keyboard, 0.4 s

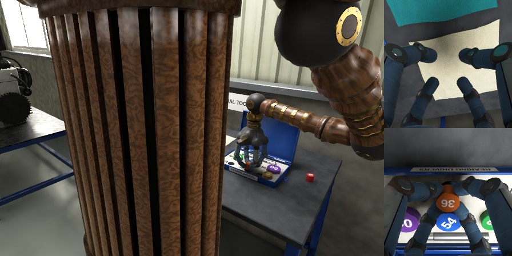R 264 528 936, 0 100 0, -9 0 100, 29, tips 0 -24 178, 24 0 178, 0 24 178, -24 0 178. L 47 421 1224, 0 100 0, -99 0 13, 53, tips 0 36 179, 36 0 179, 0 -36 179, -36 0 179. Base. Camera 579, 0 36 93, 100 -1 0

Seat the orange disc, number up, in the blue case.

R> f3 w1 x14 L> x1
